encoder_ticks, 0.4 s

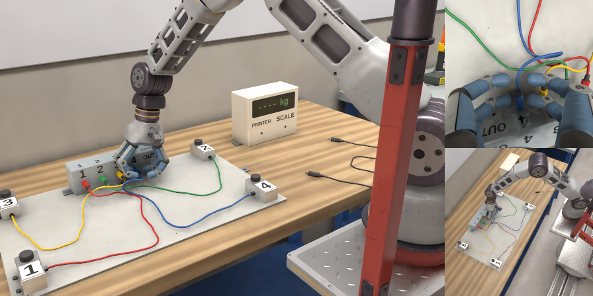R joints -25 43 93 19 40 -76, 822 312 912, 0 23 -97, 6 97 23, 23, tips 18 -19 131, 18 20 131, -18 20 131, -18 -20 131. Torso joints 434. Camera -97 641 1398, 78 -49 -40, -54 -84 -3
1766,2532,3111,2266,2502,1184,23,18,-19,131,18,20,131,-18,20,131,-18,-20,131,434

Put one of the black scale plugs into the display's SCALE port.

1768,2476,3144,2258,2525,1194,23,18,-19,131,18,19,131,-18,20,131,-18,-20,131,434
